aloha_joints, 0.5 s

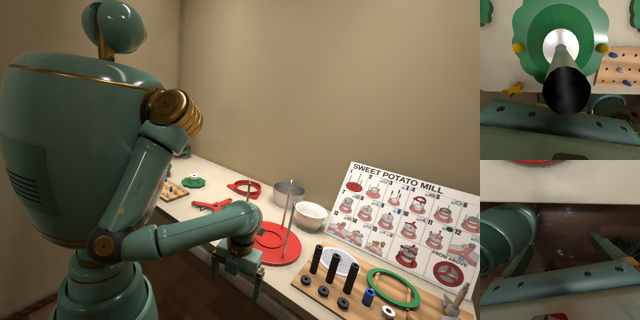R joints -30 -8 62 133 161 133 82, 60 -450 0, 0 0 -100, 0 -100 0, 110. L joints 66 56 -70 119 109 -112 71, 408 248 114, 0 0 -100, -43 -90 0, 21. Torso joints 335. Base. Camera -387 -610 508, 87 37 -32, 42 -90 11
[1.148, 0.972, -1.229, 2.075, 1.895, -1.960, 1.239, 0.19, -0.528, -0.137, 1.079, 2.321, 2.811, 2.318, 1.429, 1.00, 0.335, 0.000, 0.000, 0.000]

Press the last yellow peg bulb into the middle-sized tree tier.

[1.229, 0.979, -1.237, 2.112, 1.998, -2.018, 1.296, 0.19, -0.528, -0.137, 1.079, 2.320, 2.811, 2.317, 1.429, 1.00, 0.336, 0.000, 0.000, 0.000]
